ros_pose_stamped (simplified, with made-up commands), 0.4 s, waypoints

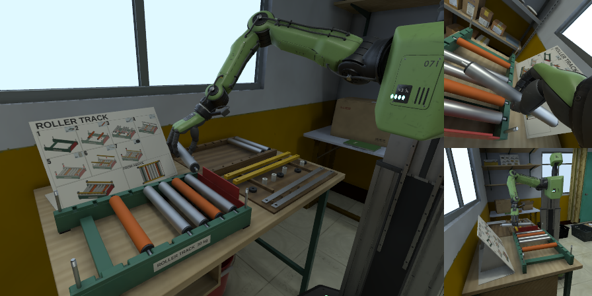R 522 -424 161, 11 -1 -99, 99 -1 11, 26, tips 15 26 124, 22 66 126, 4 67 125, -12 67 122. Base. Camera 733 283 445, -42 -84 -34, -90 44 4
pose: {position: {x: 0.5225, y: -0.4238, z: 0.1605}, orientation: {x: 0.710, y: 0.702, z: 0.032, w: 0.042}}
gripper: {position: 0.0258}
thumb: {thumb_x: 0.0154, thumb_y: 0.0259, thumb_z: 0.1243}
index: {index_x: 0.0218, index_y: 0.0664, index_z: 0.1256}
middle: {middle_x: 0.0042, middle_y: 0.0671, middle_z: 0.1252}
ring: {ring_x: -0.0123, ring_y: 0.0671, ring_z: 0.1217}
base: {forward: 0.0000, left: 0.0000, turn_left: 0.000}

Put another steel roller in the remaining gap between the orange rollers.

pose: {position: {x: 0.5227, y: -0.4225, z: 0.1606}, orientation: {x: 0.710, y: 0.702, z: 0.032, w: 0.043}}
gripper: {position: 0.0109}
thumb: {thumb_x: 0.0161, thumb_y: 0.0554, thumb_z: 0.1141}
index: {index_x: 0.0203, index_y: 0.0488, index_z: 0.1199}
middle: {middle_x: 0.0047, middle_y: 0.0597, middle_z: 0.1228}
ring: {ring_x: -0.0119, ring_y: 0.0632, ring_z: 0.1207}
base: {forward: 0.0448, left: 0.0041, turn_left: 0.197}
